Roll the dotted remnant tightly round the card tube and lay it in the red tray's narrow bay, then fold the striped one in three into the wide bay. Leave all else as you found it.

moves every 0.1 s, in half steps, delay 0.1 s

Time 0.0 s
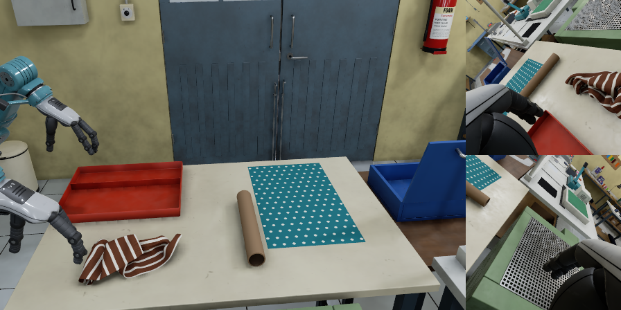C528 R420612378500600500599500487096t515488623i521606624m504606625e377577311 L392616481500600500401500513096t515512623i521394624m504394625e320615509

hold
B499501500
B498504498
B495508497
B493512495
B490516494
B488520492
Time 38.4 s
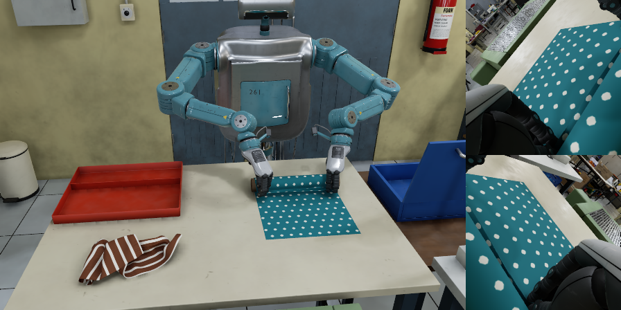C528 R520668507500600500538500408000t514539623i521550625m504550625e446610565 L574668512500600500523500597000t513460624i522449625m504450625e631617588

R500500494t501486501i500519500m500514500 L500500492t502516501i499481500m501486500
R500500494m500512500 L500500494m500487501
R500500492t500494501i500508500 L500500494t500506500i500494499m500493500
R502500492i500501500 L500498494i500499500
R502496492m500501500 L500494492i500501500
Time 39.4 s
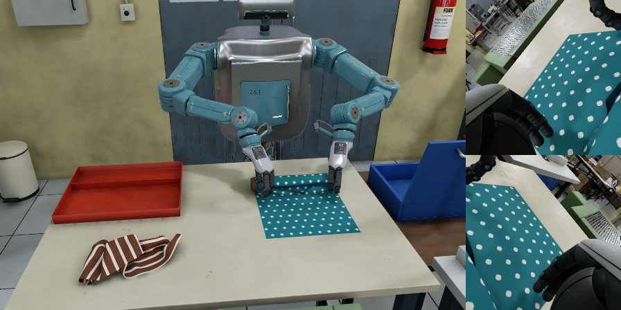C528 R520660503500600500538500408026t515526625i521567625m504567625e448607564 L574660507500600500523500597027t515474624i521432625m504432625e629613585

R500442496 L502444496e502470492
R500460498 L500460498
R500480498 L500478500
R500492500
hold
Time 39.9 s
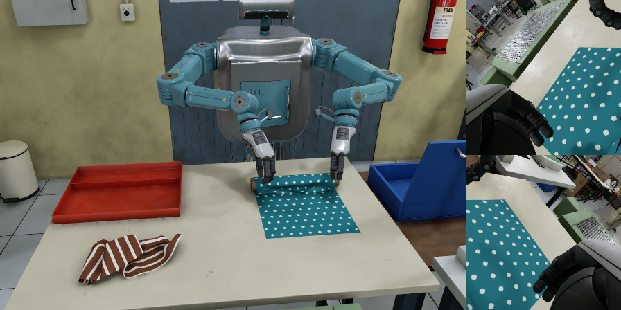C528 R520651503500600500538500408026t515526625i521567625m504567625e448602563 L574651507500600500523500597027t515474624i521432625m504432625e630608584

R500500500
hold
hold
hold
L498500500
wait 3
B503503500
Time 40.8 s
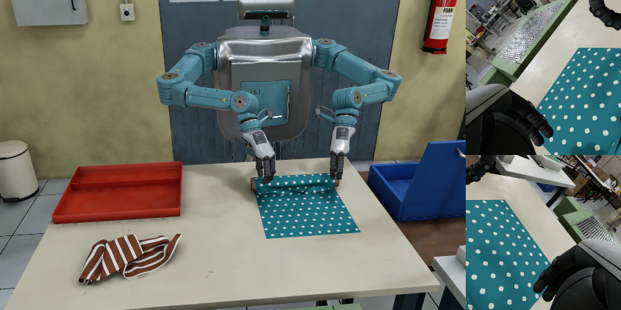C528 R520651503500600500538500408026t515526625i521567625m504567625e448602563 L574651507500600500523500597027t515474624i521432625m504432625e630608584

B510512500
B520524500
B529534500
B534540500
B535540500
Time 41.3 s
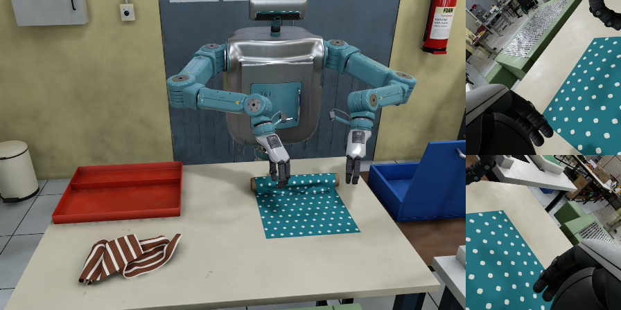C528 R535651492500600500538500408026t515526625i521567625m504567625e462602553 L589651496500600500523500597027t515474624i521432625m504432625e645608573

B532537501
B525529501
B515518500
hold
hold
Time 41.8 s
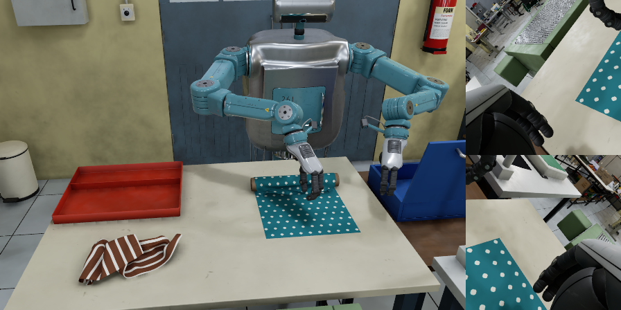C528 R550651481500600500539500408026t515526625i521567625m504567625e477602542 L604651486500600500523500597027t515474624i521432625m504432625e659608563

hold
hold
hold
hold
hold
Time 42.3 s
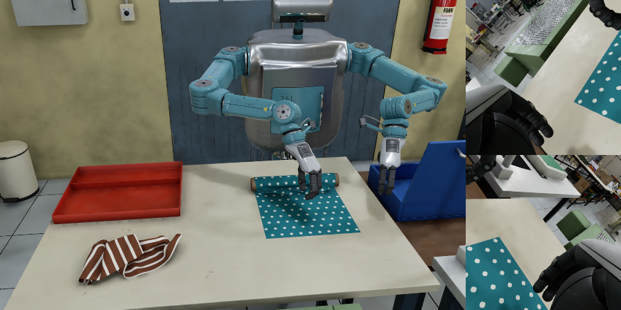C528 R549651482500600500539500408026t515526625i521567625m504567625e476602542 L603651487500600500523500597027t515474624i521432625m504432625e658608563

Rt501500500i500502500
Rt520509499i501512502m500508503
Rt543528489i503543496m500534504
Rt550547473i505565480m500565493
Rt532559459i505560472m501573476
Rt505554457i503535477m501548478
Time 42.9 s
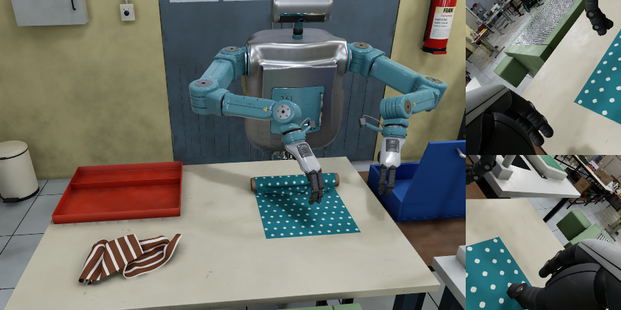C528 R549651482500600500538500408044t564558610i524618618m504614627e476602542 L603651487500600500523500597027t515474624i521432625m504432625e658608563

Rt487536472
Rt486516489i500505494m500509491
Rt490506498i500503496m500506493
R500502506 L500498504
R498506520496504500500m500502498 L498492514500500502500
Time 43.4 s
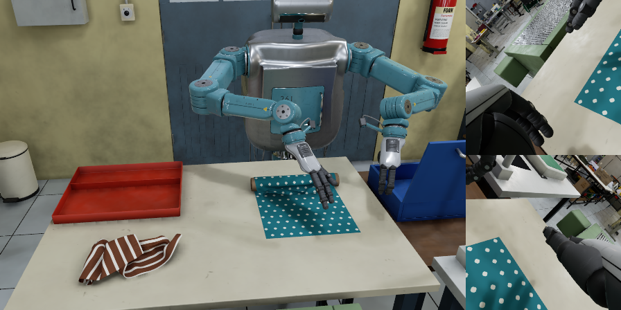C528 R549651482500600500538500408029t557603575i526643598m504652603e476602542 L603651487500600500523500597027t515474624i521432625m504432625e659608563

R497512542494506498500 L496484528502498506500
R495520572490510496500 L495472546502498510500
R495528594486514496500 L493464562502498512500
R496532608484518496500 L491458572504496514500
R496534614484518496500e482534514 L491456574504496514500
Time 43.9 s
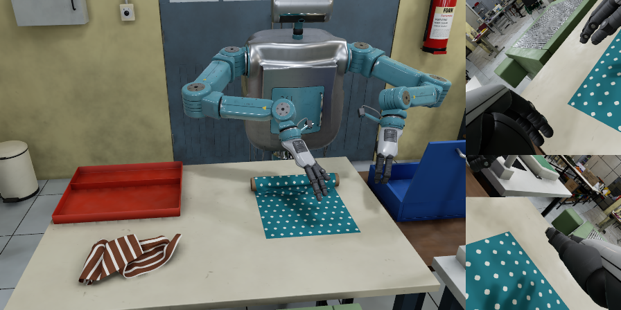C528 R548656498502600490530490405029t556604575i527643597m504653602e468609547 L601644498493600501522501598027t515474624i521432625m504432625e666607569

R496534616484518496500 L491456574504496514500
R494534614484518498500 L491456576504498516500e534484531
R496534612484516498500 L491456574504498516500e535482533
R496534606484516496500 L493460570504496514500
R497536586488514496500 L493468556504498510500
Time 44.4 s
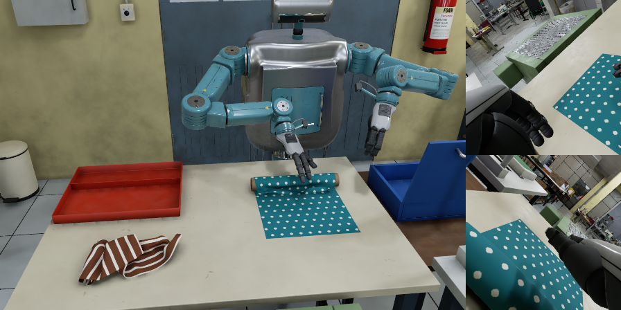C528 R547664528503597474514474404029t556604575i527643597m504653602e470622550 L598632518479598503518501598027t515474624i521432625m504432625e675604577

R497538560492510500500 L495478538504498508500
R498538530e518528508 L498488518
R500536512e508514506 L500496506
R500528502500500500500e502508504
R500518500
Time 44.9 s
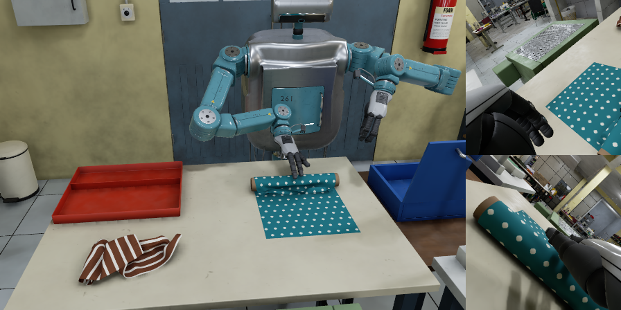C528 R546673538502595469508469405029t556604575i527643597m504653602e474630552 L597628525475597505517500599027t515474624i521432625m504432625e677603579

hold
hold
hold
R500500500
R500502498
R502504492
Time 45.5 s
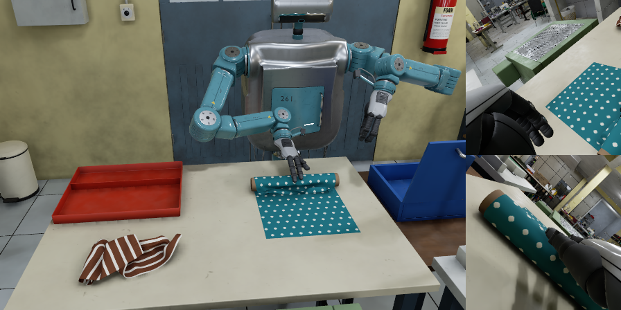C528 R546675538503595469508469405029t556604575i527643597m504653602e474630552 L597628525475597505517500599027t515474624i521432625m504432625e676603579

R502504480
R503504466
R503508452
R505510444
R503512442
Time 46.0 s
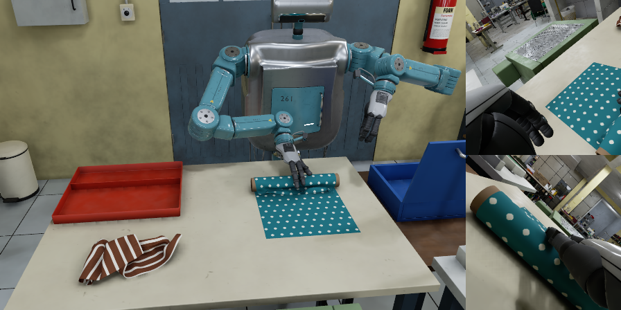C528 R547676528503595468508468405029t556604574i527643597m504653602e473628552 L597628525475597505517500599027t515474624i521432625m504432625e676603579

R503512442
R503512442
R503514440
R503516440 L500500500
R503516442t500498503
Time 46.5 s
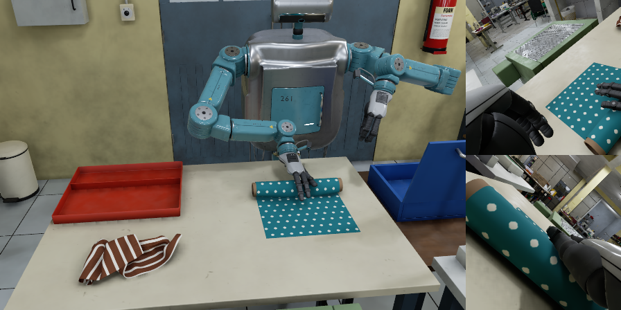C528 R548677512504595468508468406028t556605573i527643597m504653602e472626551 L597628525475597505517500599027t515474624i521432625m504432625e676603579

R505516442
R503516442
R503518440
R505516440
R505516442
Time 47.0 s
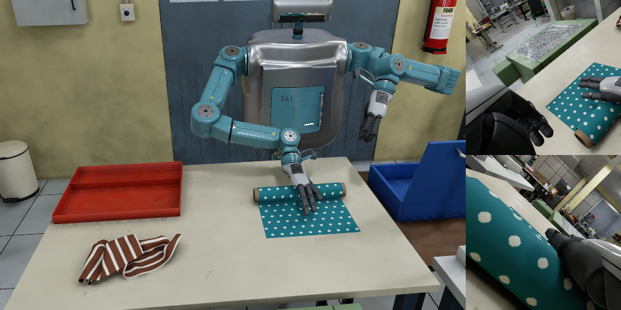C528 R550678496504595469507469405030t555603575i527643597m504653602e476624549 L597628525475597505517500599027t515474624i521432625m504432625e677603579

R505516444
R505514444t499500500
R503512450t499501500
R501512464t499501499
R502510478t499501499
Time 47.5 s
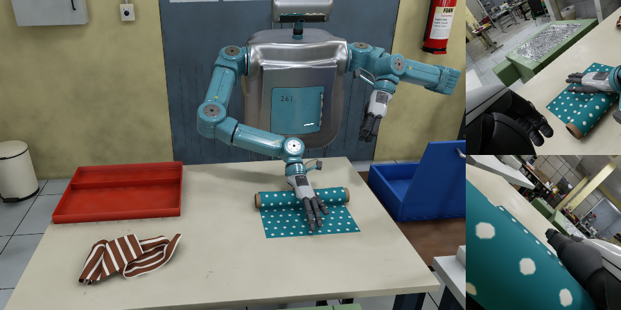C528 R551680483503595470508470405030t555604575i527643597m504653602e481624547 L597628525475597505517500599027t515474624i521432625m504432625e677603579

R500508490t500500499
hold
Rt501500500
Rt502500500
R500500500500500500500
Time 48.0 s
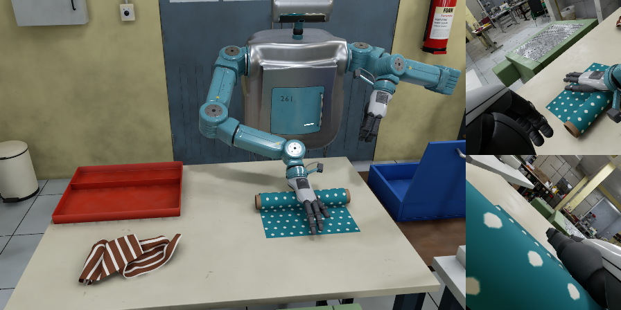C528 R551680482503595470508469405029t556604575i527643597m504653602e482624547 L597628525475597505517500599027t515474624i521432625m504432625e677603579

R500492502
R498480506t501500500
R498466524496498500500
R495456544t499500500
R493460570t497501500e466488505
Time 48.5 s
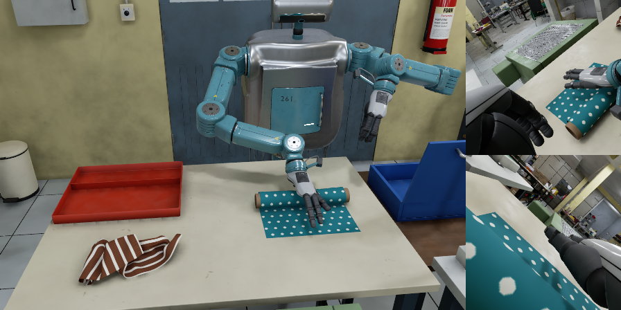C528 R550674486503595469508469405030t558603574i527643597m504653602e478622547 L597628525475597505517500599027t515474624i521432625m504432625e677603579

R489472592e466494509
R490482604500498502500t496502500e468504512
R490488608t501500500e474510514
R489498592e484514512
R491508570502498500500e490514510
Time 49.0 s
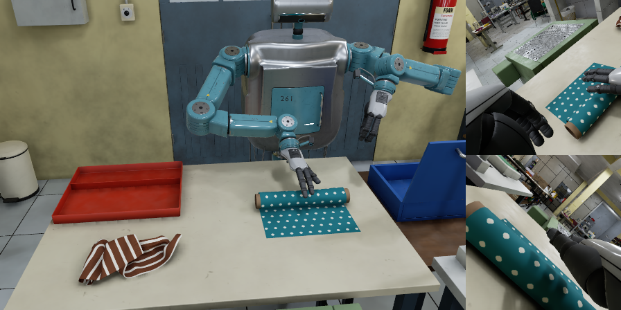C528 R548668511503595468509468406029t555604574i527643597m504653602e471623550 L597628525474597505517500599027t515474624i521432625m504432625e677603579

R495520542t502499500
R498528518t501500500
R500528506500500502500t499500500
R502522502t499500500
R502512500t498501500
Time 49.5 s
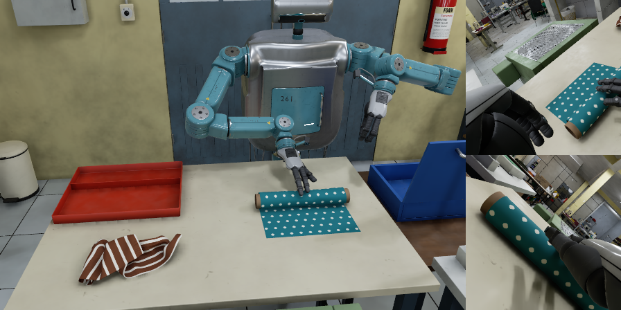C528 R547674517503595468510468406030t557603574i526644596m504653602e470627552 L597628525475597505517500599027t515474624i521432625m504432625e677603579

R500506500t500501500
hold
Rt499500500
Rt499500500i501498503
hold
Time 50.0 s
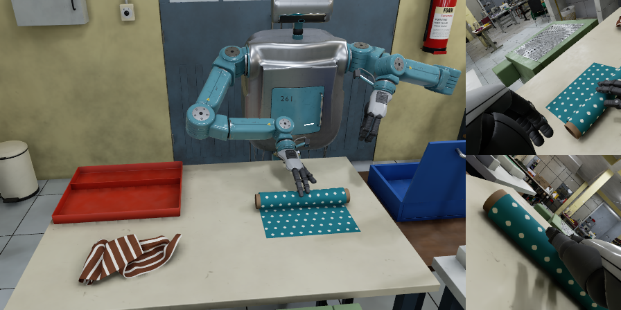C528 R547675517503595468510468406030t555604574i526645595m504653602e470627552 L597628525475597505517500599027t515474624i521432625m504432625e677603579

R500502496
R502504490i501497504
R502506478i501497503
R503506464i501496504
R505508450
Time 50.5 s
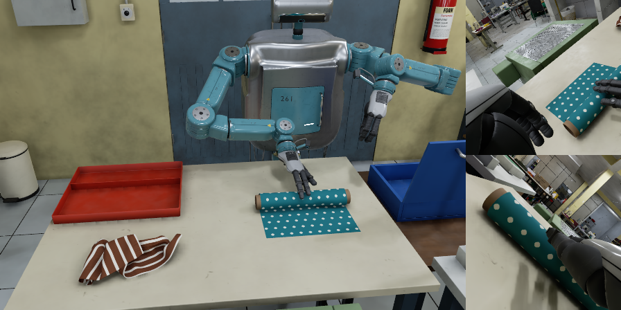C528 R547675513503595468510468406030t555604574i527645595m504653602e471627552 L597628525475597505517500599027t515474624i521432625m504432625e677603579

R507510442i500496504
R507510438
R507510438i500498503
R507512438
R507514438t499499502i500502499
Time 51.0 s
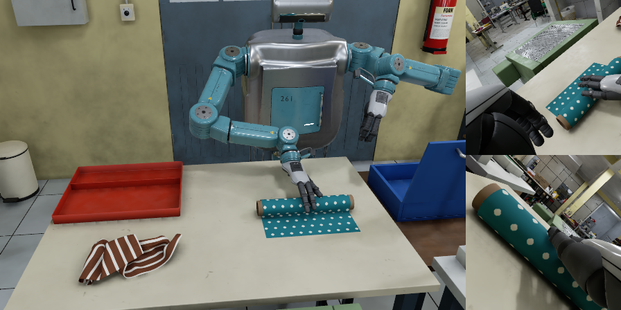C528 R549677497504594467510467406027t554606571i527641599m504653602e474626550 L597628525475597505517500599027t515474624i521432625m504432625e677603579

R505516438t500499503i500502498
R505516440t502497504
R505516438t503497505
R505518438i500500499
R505518438i499500500
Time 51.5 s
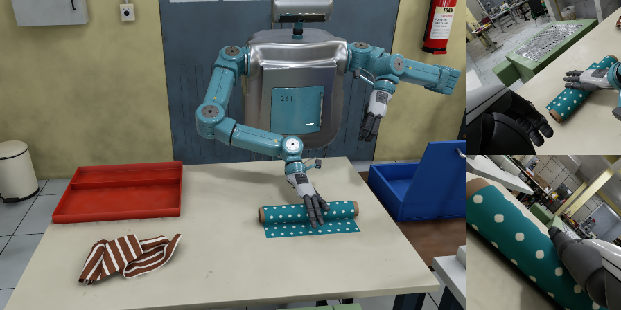C528 R551677480504594468510467406028t555605573i527642600m504653602e481625548 L597628525475597505517500599027t515474624i521432625m504432625e677603579

R505520440t502497504
R503520438t502497504i500499500
R503520438t501498503
R505520438
R503520440t501499501i501505494
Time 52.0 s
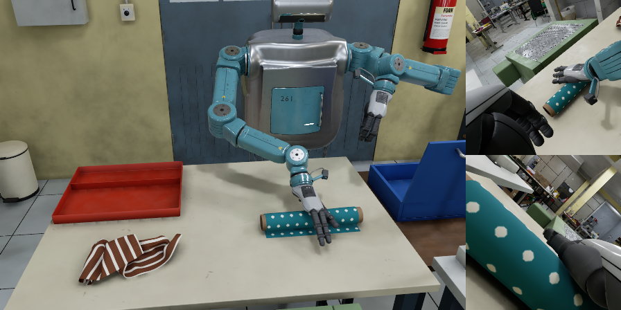C528 R554678464504595469510469406029t557602577i526638604m504653602e492623545 L597628525475597505517500599027t515474624i521432625m504432625e677603579

R501518440t500499500
R501516446t500500499
R501512460t499501498
R502510474t500502498i500503496
hold
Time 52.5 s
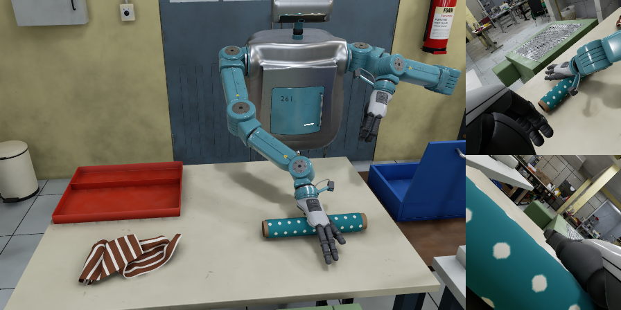C528 R554679452504595470510469405030t556603576i527641600m504653602e506621545 L597628525475597505517500599027t515474624i521432625m504432625e676603579

R500506496t500501499i500499500
Rt499501499i500503496
hold
R500500500500500500500t499501499
R500488502
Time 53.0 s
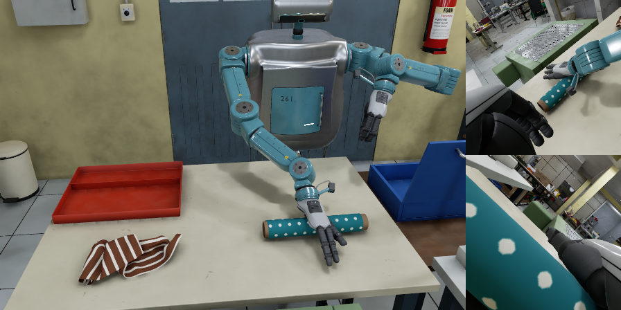C528 R554679451503595470510469405028t556604574i526641601m504653602e507621545 L597628525475597505517500599027t515474624i521432625m504432625e677603579

R500472502i500499500
R498440512506500502500i500503496
R498408524516500502500
R497390536528500504500
R495390546536500505500t500500501e476426482
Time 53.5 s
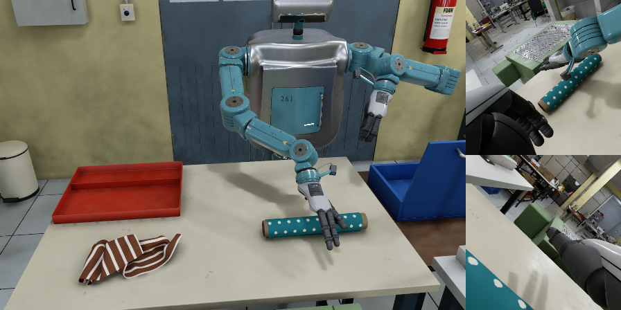C528 R554662456502598480510480403028t555604574i526641601m504653602e498613541 L597628525475597505517500599027t515474624i521432625m504432625e677603579

R497408544534500503500i500499500
R497436534526500502500i501503496
R498466520516500502500t499500500i501503496
R500486508
hold
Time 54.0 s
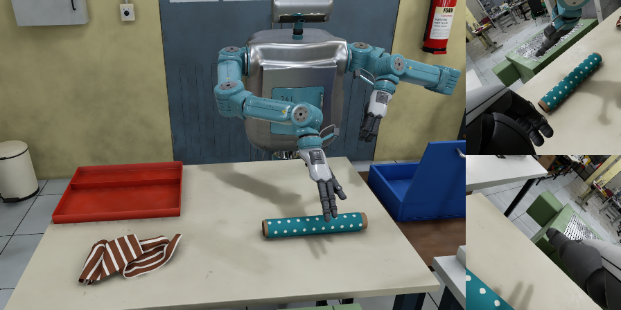C528 R553647464500600499510499401028t555604574i526640601m504653602e497603540 L597628525475597505517500599027t515474624i521432625m504432625e677603579

Rt501500500
hold
Rt501500500i500503497
Rt514488507i499497504m500496504
Rt522461524i497484514m500484513
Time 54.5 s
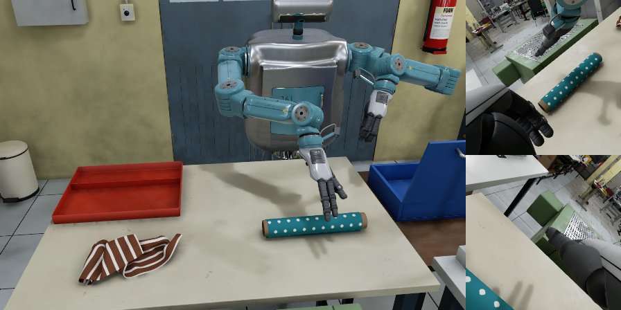C528 R553647464500600499510499401030t558602575i526641600m504653603e497603540 L597628525475597505517500599027t515474624i521432625m504432625e677603579

Rt510431541i495471521m500473518
Rt472411544i496470519m500463518
Rt442416528
Rt451446511i499489505m500480505
Rt468472499
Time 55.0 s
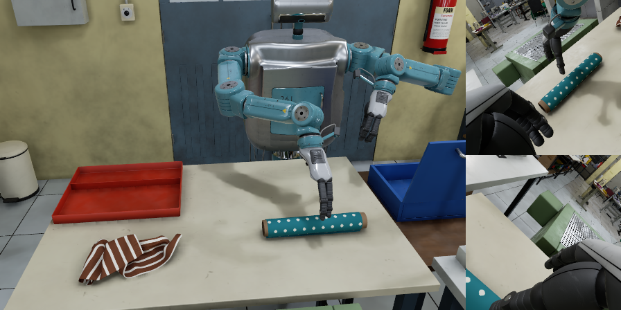C528 R553647464500600499510499401096t529498626i522607623m505612624e497603540 L597628525475597505517500599027t515474624i521432625m504432625e677603579

Rt487489497
hold
R500502500t497504500i500493501m500496500
R498510500t499511501i500487501m499491500
R498522502502500500500t499511501i500492501m499487500
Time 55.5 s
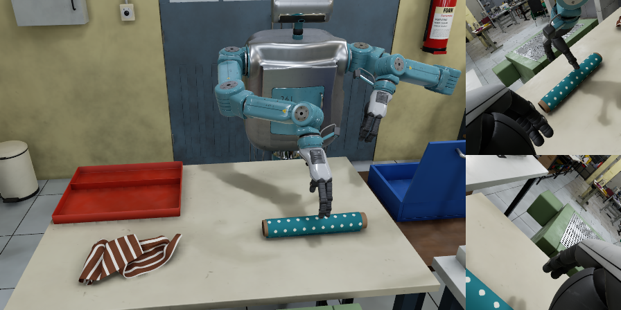C528 R553648464500600499510499401093t516493624i521599625m504604625e497603540 L597628525475597505517500599027t515474624i521432625m504432625e677603579

R496540504i500494500m500488500
R496554504502500500500t500505500i500497500m500494500
R496558504t500502500i500498500m500500501
R498556504t500507500i500495500m500499500
R500550502t500501500i500499500m500498500
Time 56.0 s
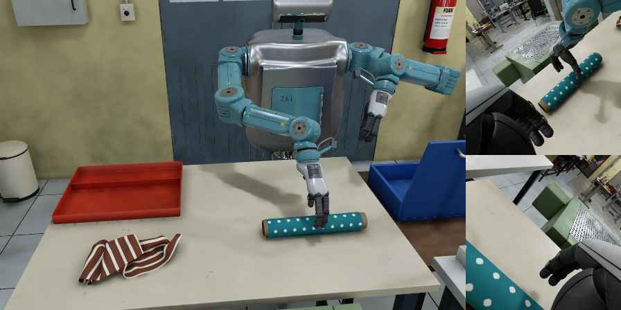C528 R552661465500600500510500401076t515502624i521592625m504594625e497610541 L597628525475597505517500599027t515474624i521432625m504432625e677603579

R500544500
R500532500
R500522500
R500510500
R500504500
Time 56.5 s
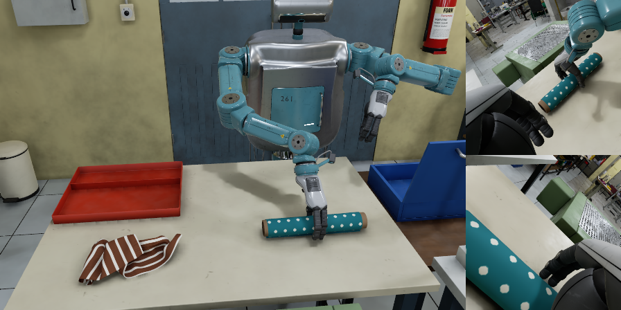C528 R552668465500600500510500401074t515503624i521591625m504592625e498613542 L597628525475597505517500599027t515474624i521432625m504432625e677603579

hold
Rt500503500i500497500m500497500
Rt500508500i500491500m500491500
Rt500512500i500488500m500488500
Rt500512500i500488500m500488500
Rt500511500i500488500m500488500
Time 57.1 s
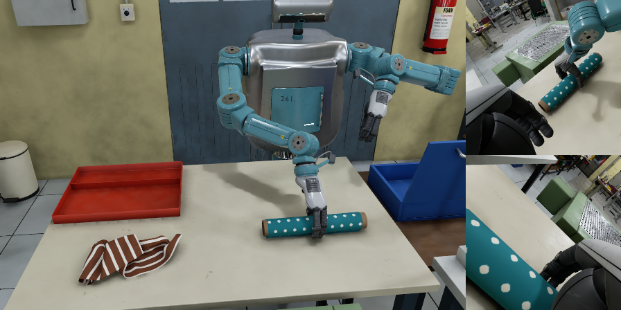C528 R552668465500600500510500401053t515513624i521580625m504580625e498613542 L597628525475597505517500599027t515474624i521432625m504432625e677603579

Rt500510500i500495500m500494500
Rt500503500i500495500m500495500
Rt500499500i500499500m500499500
Rt500504499i500495499m500497499
Rt500510498i500492499m500496499
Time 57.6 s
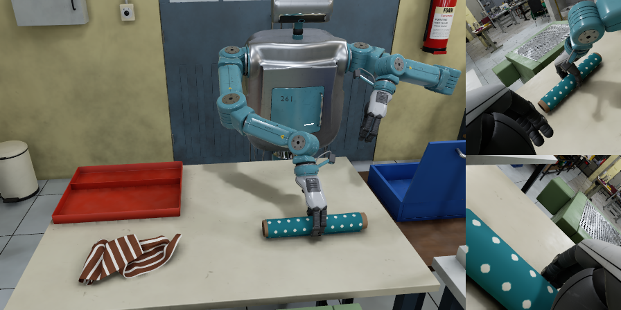C528 R552668465500600500510500401044t515515625i521574625m504575625e498613542 L597628525475597505517500599027t515474624i521432625m504432625e677603579

Rt501513498i500491499m500495499
hold
Rt501513498m500495499
Ri499491498
Rm500495499
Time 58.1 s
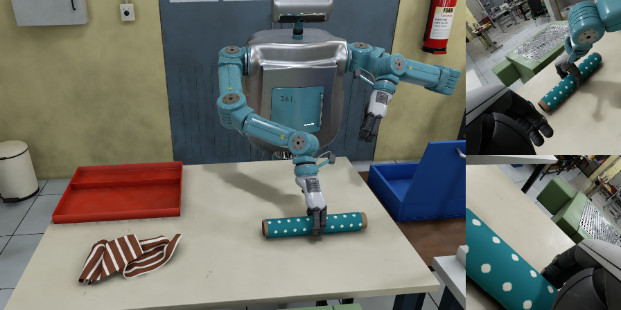C528 R552668465500600500510500401042t515516624i521573626m504574625e498614542 L597628525475597505517500599027t515474624i521432625m504432625e677603579

hold
hold
hold
R500496500
R498484502e492486496
R492466504
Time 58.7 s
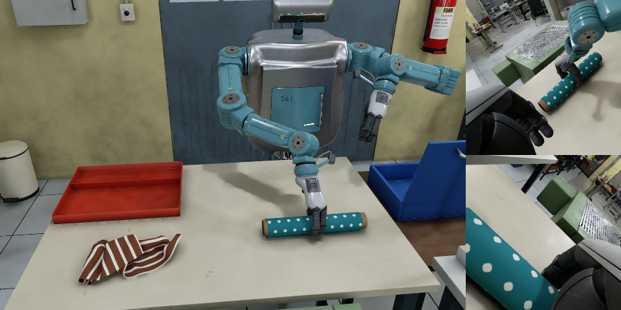C528 R552668466500600500510500401042t515516624i521572625m504573625e497613541 L597628525475597505517500599027t515474624i521432625m504432625e677603579

R480442508
R468424514
R452418523
R438426531
R425446537e410476515
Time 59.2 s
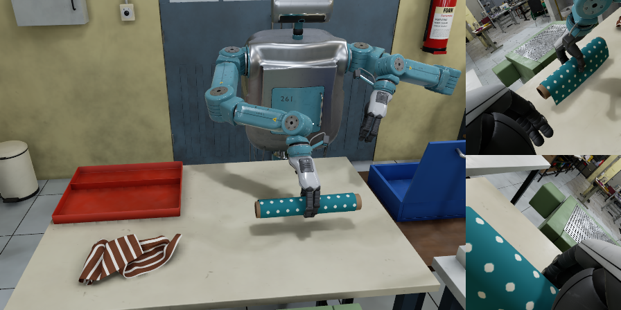C528 R544651469500600500510500401042t515516624i521572625m504573625e482605541 L597628525474597505517500599027t515474624i521432625m504432625e677603579

R415466541e406484523
R405484543e403494534
R401496546e403500544
R401502546e407500551
R401502546e411498557
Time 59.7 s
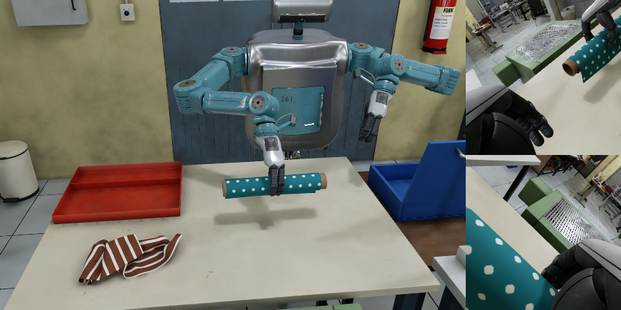C528 R520645481500600499510499401042t515516624i521572625m504573625e457604551 L597628525474597505517500599027t515474624i521432625m504432625e677603579

R401504548e415496563
R399504548
R401502546
R401502546
R401502546
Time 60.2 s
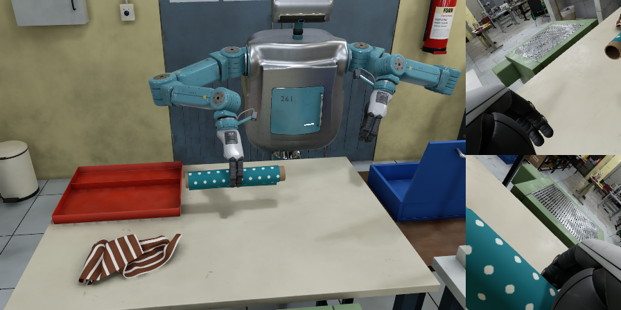C528 R494645493500600500510500401042t515516624i521572625m504573625e436602570 L597628525474597505517500599027t515474624i521432625m504432625e677603579

R401502548
R401502546
R401502546
R399502546
R401502548
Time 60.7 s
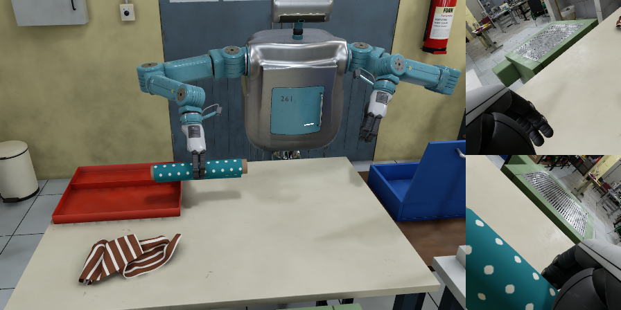C528 R468646505500600500510500401042t515516624i521572625m504573625e424597593 L597628525474597505517500599027t515474624i521432625m504432625e677603579

R401502548
R401502546502502500500
R401502546
R401502546e495482568
R399502548
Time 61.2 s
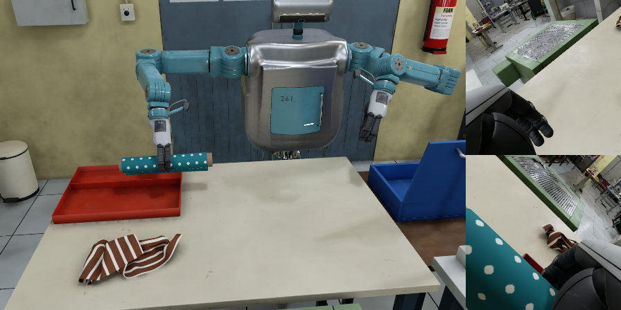C528 R441647518500600500510500400042t515516624i521572625m504573625e421590613 L597628525474597505517500599027t515474624i521432625m504432625e677603579

R401502546
R405508545
R413512541
R429526533
R446540525
